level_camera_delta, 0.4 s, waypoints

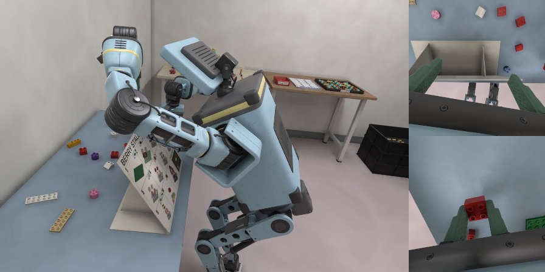R -114 618 1228, 0 100 -1, -100 0 -1, 30. L -244 349 893, 0 100 0, 25 0 97, 110. Base. Camera 681, 5 47 88, 100 -9 0

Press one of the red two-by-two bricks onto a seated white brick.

R369483590501501500470 L500500500 B500500500
